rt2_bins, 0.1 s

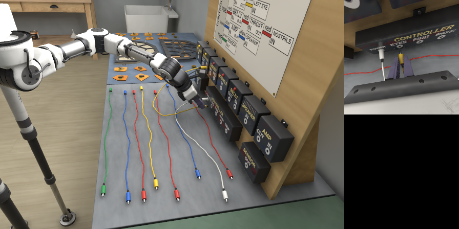R 869 46 60, 65 0 -76, 0 -100 0, 11. Base. Camera 574 -711 574, 18 79 -58, 98 -19 5

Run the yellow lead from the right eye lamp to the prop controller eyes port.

0 132 127 128 128 128 128 254 128 128 128
